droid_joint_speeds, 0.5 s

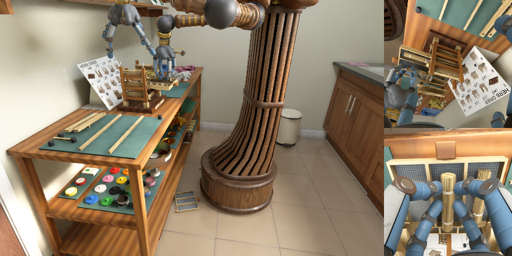R joints 9 85 -91 106 83 -92 66, 539 140 989, 4 -2 -100, 86 50 2, 28, tips 0 -24 179, 24 1 178, 1 23 178, -24 -1 178. L joints 66 90 -71 97 103 -98 -91, 675 404 1182, 5 -25 -97, 57 81 -18, 180, tips 0 100 179, 146 0 157, 0 -99 179, -145 0 158. Torso joints 334. Base. Camera 427 1475 1302, -3 -90 -44, -100 4 0

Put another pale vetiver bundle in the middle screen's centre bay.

[0.01, 0.00, -0.01, -0.02, -0.01, 0.02, -0.03, 0.94, 0.000, 0.000, 0.000, 0.000, 0.000, 0.000, 0.000, 0.000, 0.000, 0.000, 0.000, 0.000, 0.00, 0.00, 0.00, 0.00, 0.00, 0.00, 0.00, 0.08, 0.000, 0.000, 0.000, 0.000, 0.000, 0.000, 0.000, 0.000, 0.000, 0.000, 0.000, 0.000, -0.002, 0.000, 0.000, 0.000]
